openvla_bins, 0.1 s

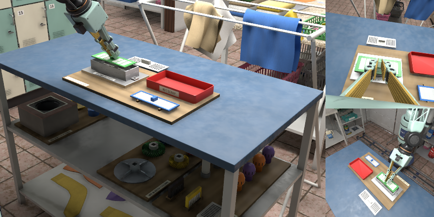R -195 -221 1600, 37 53 77, 76 30 -57, 13. Camera 645, 0 -89 -45

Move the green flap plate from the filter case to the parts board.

118 131 116 128 128 128 0
